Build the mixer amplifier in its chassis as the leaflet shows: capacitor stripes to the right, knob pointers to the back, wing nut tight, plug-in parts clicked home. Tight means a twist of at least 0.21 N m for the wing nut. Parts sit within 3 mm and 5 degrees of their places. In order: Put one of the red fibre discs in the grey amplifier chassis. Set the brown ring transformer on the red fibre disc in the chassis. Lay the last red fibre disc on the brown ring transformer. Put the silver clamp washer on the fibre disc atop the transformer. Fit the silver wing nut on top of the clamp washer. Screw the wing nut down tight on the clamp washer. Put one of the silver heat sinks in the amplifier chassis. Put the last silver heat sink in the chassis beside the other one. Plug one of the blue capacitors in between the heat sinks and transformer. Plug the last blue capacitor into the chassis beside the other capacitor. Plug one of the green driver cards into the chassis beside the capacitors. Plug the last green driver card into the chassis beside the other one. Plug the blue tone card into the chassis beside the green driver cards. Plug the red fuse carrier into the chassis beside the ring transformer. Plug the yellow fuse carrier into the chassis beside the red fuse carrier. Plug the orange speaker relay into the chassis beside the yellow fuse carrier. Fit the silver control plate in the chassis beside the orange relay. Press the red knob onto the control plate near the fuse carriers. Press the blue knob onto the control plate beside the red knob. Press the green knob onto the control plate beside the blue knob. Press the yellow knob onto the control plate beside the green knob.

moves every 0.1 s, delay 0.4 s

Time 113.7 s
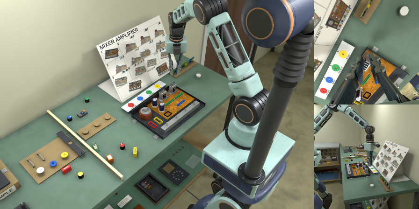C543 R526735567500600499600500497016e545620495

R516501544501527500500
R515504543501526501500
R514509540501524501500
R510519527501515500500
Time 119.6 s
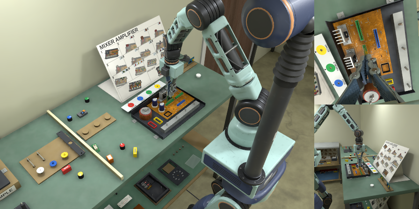C543 R518745532500600500571500430000e538612474

R500510500
hold
R501507499
hold
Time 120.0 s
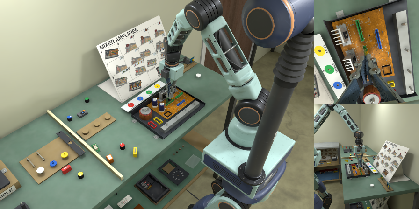C543 R518748532499600500572501430000e537613475

hold
R500503500
R500499500
R500498500
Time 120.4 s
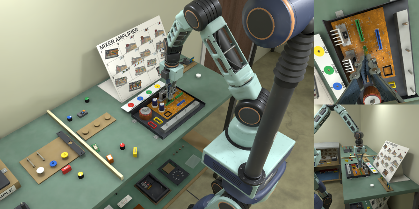C543 R518749532499600501572501430000e537614476

hold
hold
R500498500500500500510
R500498500500500500507
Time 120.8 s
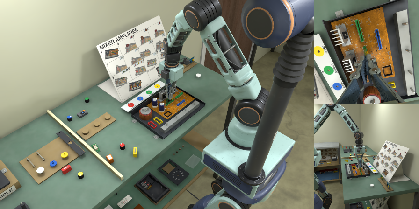C543 R518749532500600500572500430000e537614476

hold
hold
hold
hold
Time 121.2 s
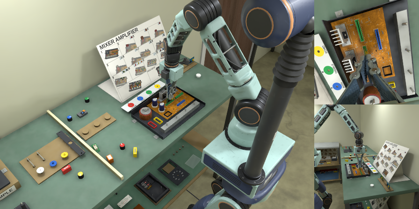C543 R518748532500600500572500430007e537613475

R501486504
R502473512500500500503
R505477527
R508491542
R509499550
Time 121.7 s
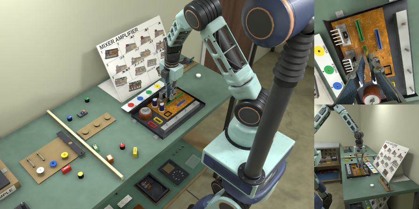C543 R518748532500600500572500430013e537613475

R509500551
R509500550
R508500549
R508500549
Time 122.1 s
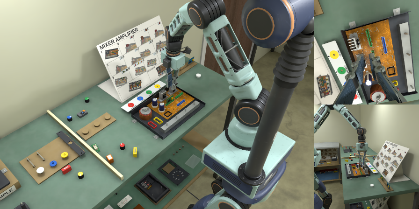C543 R520739543500600500572500430016e540613478

R508501549
R508501550
R508502547501501500500
R507510536
